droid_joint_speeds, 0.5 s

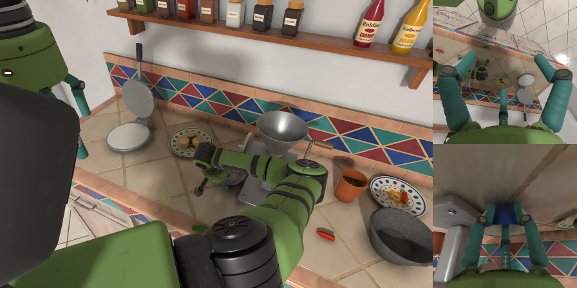R joints 51 57 -71 103 -138 87 -102, 481 -365 30, 22 -37 -90, 53 82 -21, 40. L joints 147 11 -91 90 -34 98 -97, 286 -23 495, 0 0 -100, 0 100 0, 102. Torso joints 870. Camera -27 -141 718, 69 -26 -67, -34 -94 1

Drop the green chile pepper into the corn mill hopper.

[0.09, 0.03, 0.13, 0.29, 0.12, 0.33, 0.07, 0.61, 0.00, 0.00, 0.00, 0.00, 0.00, 0.00, 0.00, 0.00, -0.001]
